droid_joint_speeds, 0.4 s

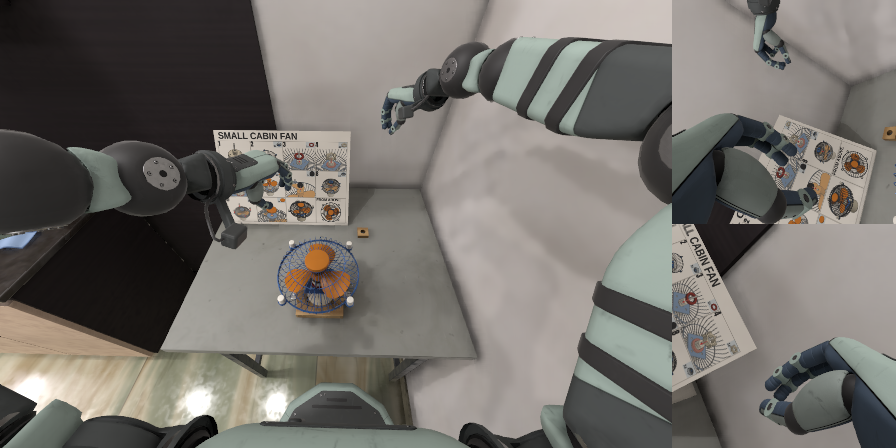R joints 151 2 4 76 -16 -24 -11, 652 -112 346, 26 11 -96, 86 42 28, 6, tips 12 30 104, 20 48 105, 6 48 105, -8 34 55. L joints 156 51 69 133 54 -1 -34, 436 116 323, 36 -8 -93, -78 52 -35, 33, tips 13 -17 104, 20 -62 105, 5 -63 106, -8 -34 56. Torso joints 657. Base. Camera 132 2 588, 66 1 -75, 2 -100 0

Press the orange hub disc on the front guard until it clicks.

done
